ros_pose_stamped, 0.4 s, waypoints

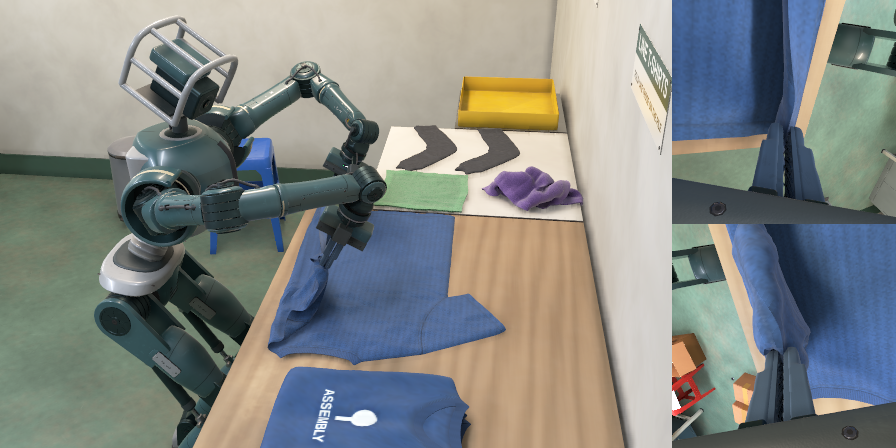R 435 -259 942, -44 1 -90, 90 0 -44, 3. L 349 231 869, -46 -1 -89, -89 1 46, 4. Base. Camera 756 -1795 1836, -17 87 -46, 98 18 -2
right_pose: {position: {x: 0.4347, y: -0.2586, z: 0.9421}, orientation: {x: -0.689, y: -0.689, z: 0.158, w: 0.163}}
right_gripper: {position: 0.0028}
left_pose: {position: {x: 0.3488, y: 0.2309, z: 0.8690}, orientation: {x: 0.686, y: -0.689, z: -0.162, w: 0.170}}
left_gripper: {position: 0.0041}
base: {forward: 0.0000, left: 0.0000, turn_left: 0.000}

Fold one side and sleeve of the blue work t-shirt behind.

right_pose: {position: {x: 0.4668, y: -0.2584, z: 0.9066}, orientation: {x: -0.683, y: -0.683, z: 0.178, w: 0.187}}
right_gripper: {position: 0.0006}
left_pose: {position: {x: 0.3618, y: 0.2313, z: 0.8580}, orientation: {x: 0.678, y: -0.679, z: -0.195, w: 0.202}}
left_gripper: {position: 0.0000}
base: {forward: -0.0003, left: 0.0006, turn_left: 0.000}
